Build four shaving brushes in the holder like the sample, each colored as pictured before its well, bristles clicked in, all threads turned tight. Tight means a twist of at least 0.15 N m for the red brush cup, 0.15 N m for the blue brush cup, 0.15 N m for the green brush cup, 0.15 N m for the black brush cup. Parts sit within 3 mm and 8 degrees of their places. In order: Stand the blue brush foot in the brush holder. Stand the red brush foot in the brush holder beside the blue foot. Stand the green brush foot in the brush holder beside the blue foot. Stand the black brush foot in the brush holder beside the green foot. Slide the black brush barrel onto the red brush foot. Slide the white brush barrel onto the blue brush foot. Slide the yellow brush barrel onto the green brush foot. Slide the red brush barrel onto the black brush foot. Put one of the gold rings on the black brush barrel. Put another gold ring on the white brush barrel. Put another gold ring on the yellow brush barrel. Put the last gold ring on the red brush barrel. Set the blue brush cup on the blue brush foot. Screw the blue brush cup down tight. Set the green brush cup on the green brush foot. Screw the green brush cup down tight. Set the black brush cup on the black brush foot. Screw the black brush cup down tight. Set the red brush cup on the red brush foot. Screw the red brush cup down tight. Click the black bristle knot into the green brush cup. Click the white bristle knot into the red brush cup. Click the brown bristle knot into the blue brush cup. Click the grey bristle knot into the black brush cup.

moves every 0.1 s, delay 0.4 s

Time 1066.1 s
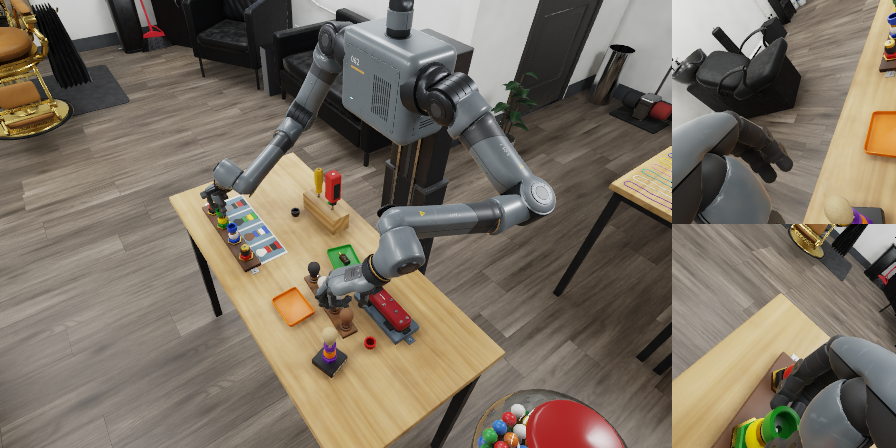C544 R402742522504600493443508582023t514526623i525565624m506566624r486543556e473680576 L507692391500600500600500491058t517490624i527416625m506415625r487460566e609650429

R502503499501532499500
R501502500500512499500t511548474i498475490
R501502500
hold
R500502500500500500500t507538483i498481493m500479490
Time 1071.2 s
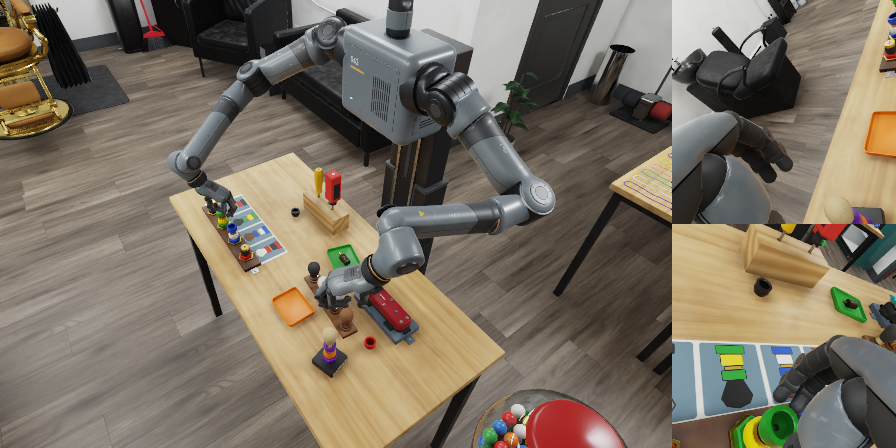C544 R403742521489599501599511487042t516518624i526575625m506576624r487540567e437647573 L507692391500600500600500491058t517490624i527416625m506415625r487460566e608650429

R500500500500501500500t500504500i500495500m500496500
R500500500t500501500i500495500m500496500
Rt500499500i500501500m500496500
R500500500500501500500i500501500m500495500
Rt501511498i500494499m500497499
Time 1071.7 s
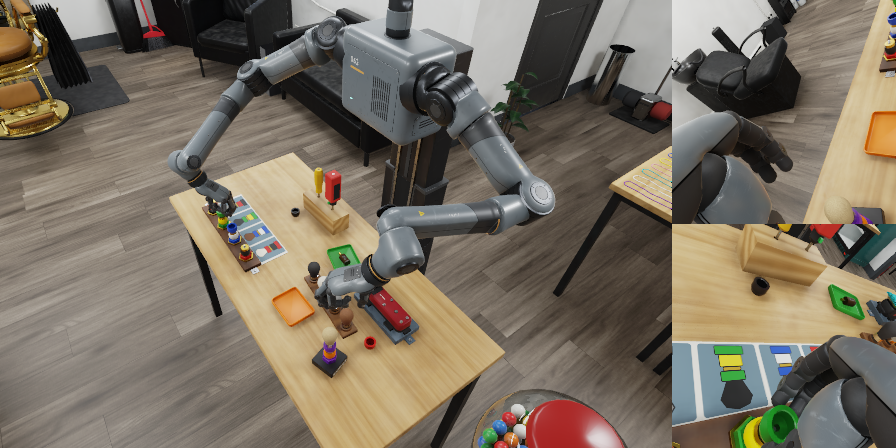C544 R403742522489599501598511485030t516523624i526569625m506571624r487540567e437647574 L507692391500600500600500491058t517490624i527416625m506415625r487460566e608650429

R500500500500504500500t503530491i499484496m500489496r500500498e499497502
R500501500500522500500t504534488i499483495m500487494r500500497e500497514
R500502499500542500500t504535486i499482494m500485493
R499503499500554500500t506538484i498480493m500482492r500500497
R498502499500557500500t506542480i498477491m500480490r500500497e508493540
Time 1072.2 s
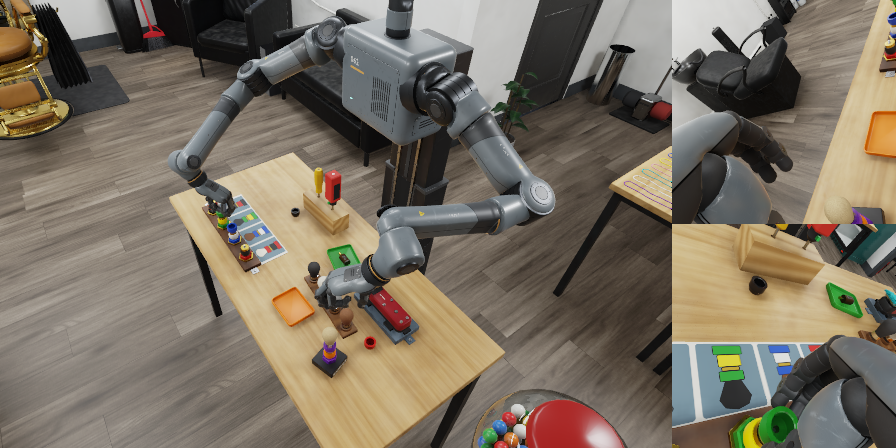C544 R403742522490599502598511483028t516523624i525568625m506567625r487540567e437647574 L507692391500600500600500491058t517490624i527416625m506415625r487460566e608650429

R498502500499555500500t507546476i498475489m500478489
R498502499499551500500t508547474i498474489m500477488r500500497
R498502500500547500500
R498502500500541500500r500501497
R499502499499537500500e516510520
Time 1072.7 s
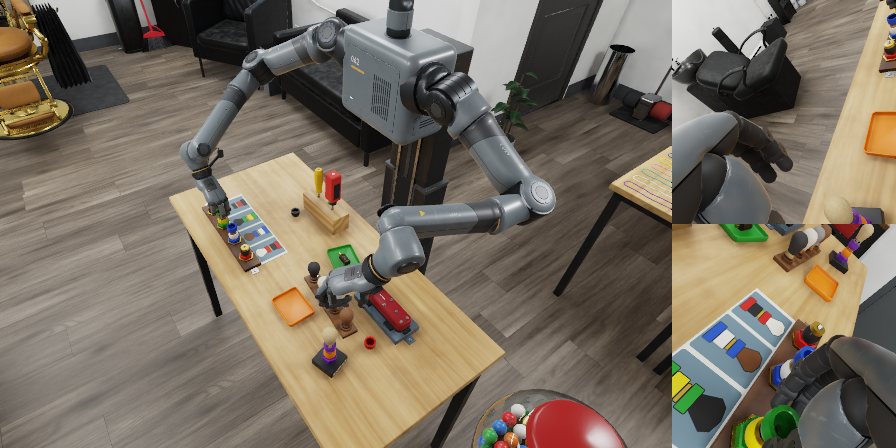C544 R403742521493599509561511421024t516527623i525566625m506567624r487540562e439645588 L507692391500600500600500491058t517490624i527416625m506415625r487460566e608650429

R500502499499537500500e530532521
R500502500500540500500r500501499e538543517
R498502500500546500500
R497502501500551500500
R497502501501555500500t510547475r500501499
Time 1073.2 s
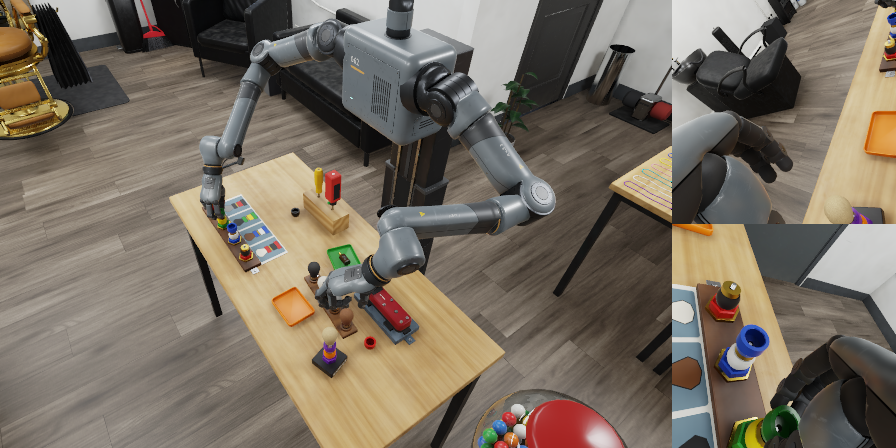C544 R403742520503599510477511403023t514527623i525565624m506567624r487541558e444642602 L507692391500600500600500491058t517490624i527416625m506415625r487460566e609650429

R498502502501558500500
R498502502501560501500
R499502502502559501500e520530459
R500502502502559500500
R500502502501559500500
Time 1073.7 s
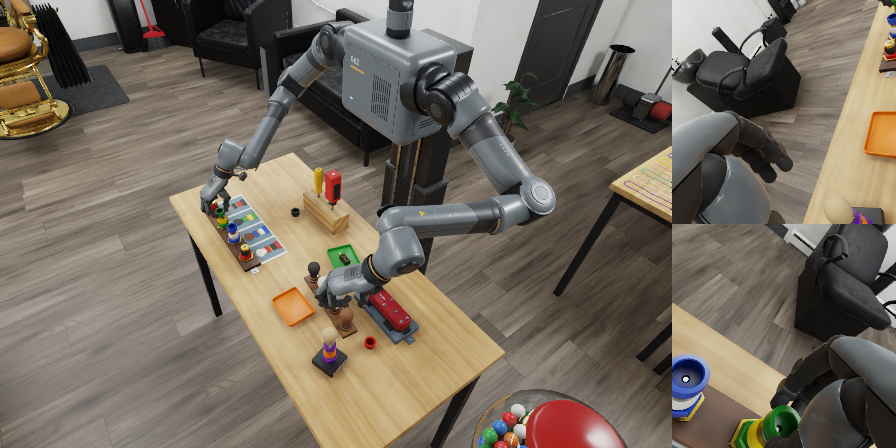C544 R402742521511599503409511459023t514527623i525565624m506567624r486542557e464665604 L507692391500600500600500491058t517490624i527416625m506415625r487460566e608650429

R500502502501558499500
R501502502501559499500t511547474e498505445
R502502502501559499500e492497449
R502502501501559499500
R502502500501560499500e487488453
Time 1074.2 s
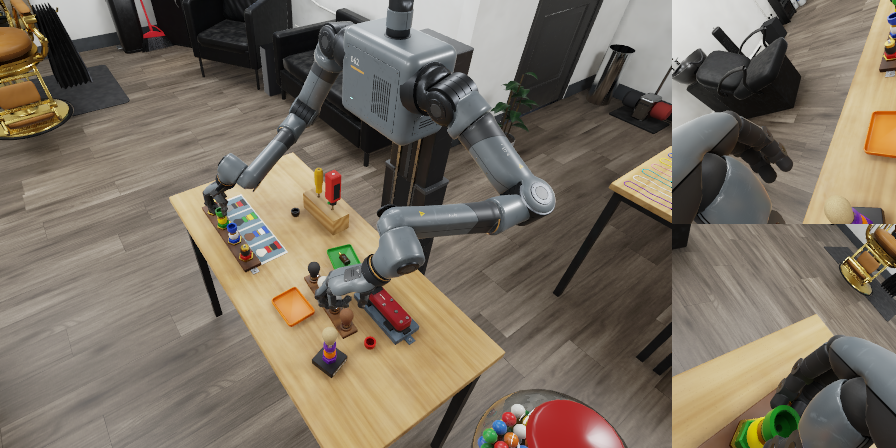C544 R402742521508599492422511562023t515527623i525565624m506567624r486543557e475681582 L507692391500600500600500491058t517490624i527416625m506415625r487460566e609650429

R503502500501555499500
R502501499501535499500
R502501499
hold
hold
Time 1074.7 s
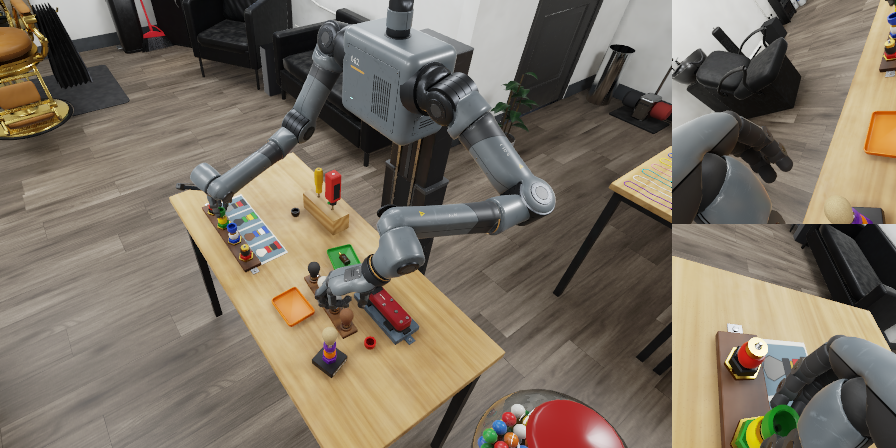C544 R402742522497599489519511598023t517527623i525566624m506566623r486543557e472679556 L507692391500600500600500491058t517490624i527416625m506415625r487460566e609650429

R500500500499499500500t505538484i498480493m500483493
R500499500499498500500t501514496i499493498m500494498
R500499500500498500500t500499500i500501500m500501500
Rt500499500i500501500
Rt500499500i500501500m500501500
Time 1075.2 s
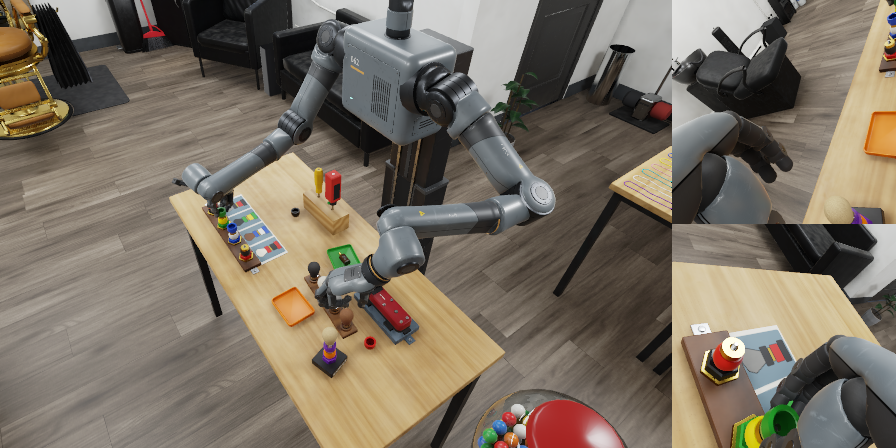C544 R403742522496599490538510592023t518527623i525566624m506566623r486543557e469677550 L507692391500600500600500491058t517490624i527416625m506415625r487460566e609650429

R500500500500496500500t500499500i500501500m500502500
R499500500500477500500t500495500i500505500m500506500r500499502
R498499501500457500500t500491499i501510499m500511500r500499505
R499499500499446500500t500493500i501507500r500498506e510511543
R499500499499443500500t500497500i500503500m500503501r500498506
